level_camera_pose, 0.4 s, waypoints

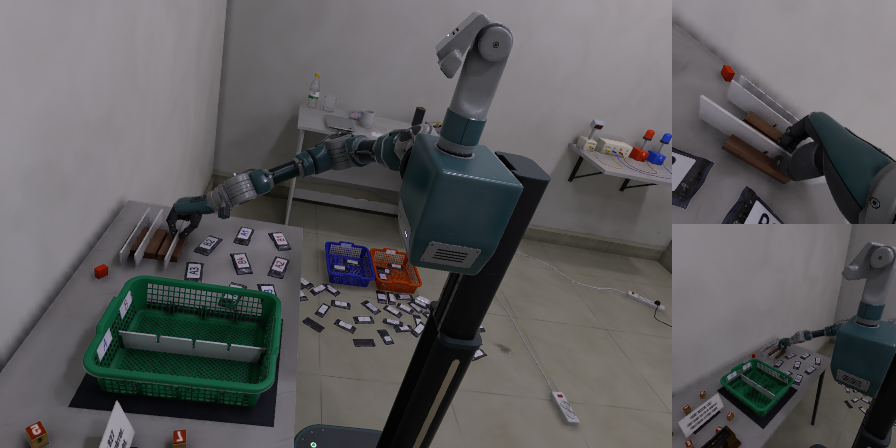R -291 745 1102, -26 96 0, -96 -26 -4, 0, tips 15 39 124, 24 53 125, 6 54 125, -10 40 59, -21 39 54. Base. Camera 784, 10 49 87, 98 -21 0
R427686526474596500404474496000t500500500i500500500m500500500r500500500l500500500 B500500500

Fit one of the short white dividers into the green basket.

R427680526t501510497i499495498m500495497r499502497l500501499
